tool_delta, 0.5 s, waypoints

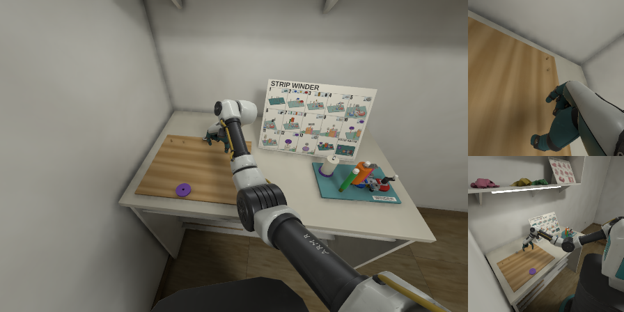R -63 531 553, -1 100 -1, -85 0 53, 46, tips 15 5 124, 15 88 126, 6 44 74, -10 40 66, -21 39 60. Base. Head -8 43. Camera 597, 1 73 68, 100 -1 0

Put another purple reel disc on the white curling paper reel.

R504497497500500500499t500499500i500500500m500500500r500500500l500500500 B381481622
